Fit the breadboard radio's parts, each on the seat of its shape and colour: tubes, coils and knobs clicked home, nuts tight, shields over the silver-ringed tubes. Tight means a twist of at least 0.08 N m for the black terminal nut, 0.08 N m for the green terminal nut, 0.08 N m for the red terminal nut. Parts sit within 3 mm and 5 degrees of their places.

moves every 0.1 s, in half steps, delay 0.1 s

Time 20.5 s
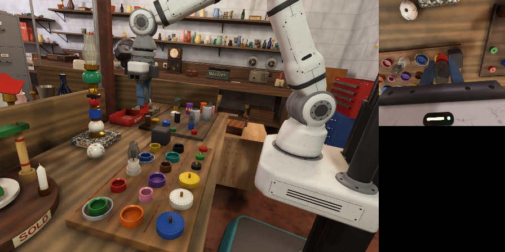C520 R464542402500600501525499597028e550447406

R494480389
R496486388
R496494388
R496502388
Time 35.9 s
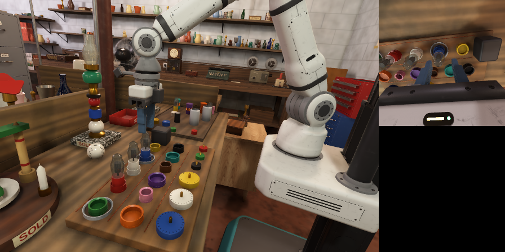C520 R471556384500600500526500596041e549448397

R511494592500510500500
R511496603500512500500
R511498608500514500500
R511498610500514500500
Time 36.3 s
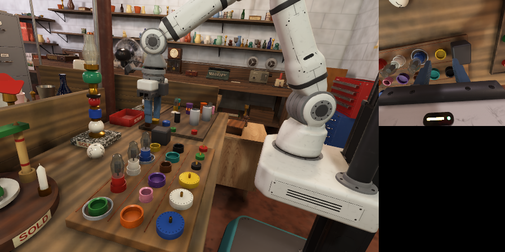C520 R473554403500600500534500594044e552446404

R511498610500514500500
R511498610502512499500
R512498609502512499500
R511498608500514500500
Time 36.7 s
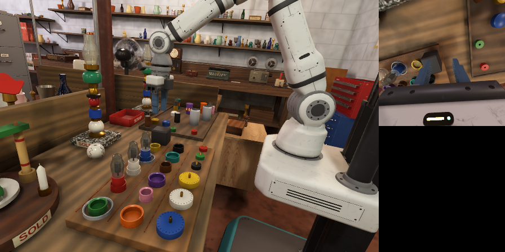C520 R475554427500600500543500590044e553445413

R510498609500514500500
R511498610502512499500
R511500610502512499500
R510498609501514502500
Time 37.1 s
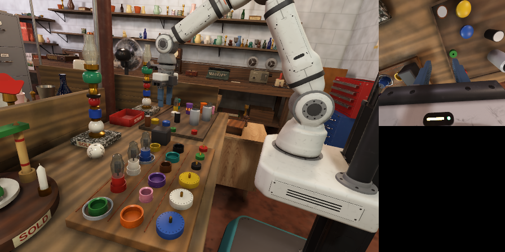C520 R478554450500600500551500586044e553447423

R510498609500514500500
R511498610502512499500
R511500610502512499500
R511500608501514502500
